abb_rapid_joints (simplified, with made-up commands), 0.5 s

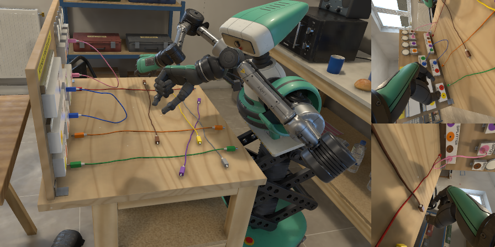R joints 149 51 -117 128 60 -107 54, 511 -279 43, -6 -74 -67, 100 -7 0, 18, tips 15 24 124, 15 71 126, 6 43 74, -10 40 66, -21 39 59. L joints 117 78 -58 119 94 -69 -40, 551 266 180, 66 24 -71, -35 94 0, 18, tips 16 -24 125, 15 -70 125, 6 -43 74, -10 -40 66, -21 -39 60. Torso joints 89. Base. Camera 715 1016 569, -26 -83 -50, -96 25 9
T_ROB_R: MoveAbsJ [148.6,51.2,-116.8,128.3,59.8,-107.2,53.6], v10, fine, tool0;
T_ROB_R: g_MoveTo 17.8;
T_ROB_R: Set_thumb [14.6,24.1,124.3];
T_ROB_R: Set_index [14.8,70.6,125.6];
T_ROB_R: Set_middle [6.2,43.2,73.7];
T_ROB_R: Set_ring [-9.6,40.3,65.9];
T_ROB_R: Set_little [-21.4,38.8,59.5];
T_ROB_L: MoveAbsJ [116.6,78.5,-57.8,119.0,94.1,-69.1,-40.1], v10, fine, tool0;
T_ROB_L: g_MoveTo 18.0;
T_ROB_L: Set_thumb [15.6,-23.7,124.6];
T_ROB_L: Set_index [15.2,-70.0,125.3];
T_ROB_L: Set_middle [6.1,-43.5,73.9];
T_ROB_L: Set_ring [-10.0,-40.5,65.7];
T_ROB_L: Set_little [-21.1,-38.8,60.1];
Set_torso [89.2];
Set_base [0.0,0.0,0.0];

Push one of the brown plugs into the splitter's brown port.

T_ROB_R: MoveAbsJ [146.3,50.7,-120.2,129.6,56.7,-105.6,56.7], v80, fine, tool0;
T_ROB_R: g_MoveTo 4.1;
T_ROB_R: Set_thumb [14.7,31.9,124.3];
T_ROB_R: Set_index [15.5,58.8,125.7];
T_ROB_R: Set_middle [6.1,43.3,74.0];
T_ROB_R: Set_ring [-9.7,40.7,65.0];
T_ROB_R: Set_little [-21.2,38.9,59.6];
T_ROB_L: MoveAbsJ [116.5,78.5,-57.8,119.0,94.0,-69.1,-40.1], v10, fine, tool0;
T_ROB_L: Set_thumb [15.5,-23.8,124.6];
T_ROB_L: Set_index [15.0,-69.7,125.3];
T_ROB_L: Set_middle [6.6,-42.8,73.3];
T_ROB_L: Set_ring [-10.0,-40.6,65.7];
T_ROB_L: Set_little [-20.9,-38.7,60.1];
Set_base [0.1,0.1,0.0];
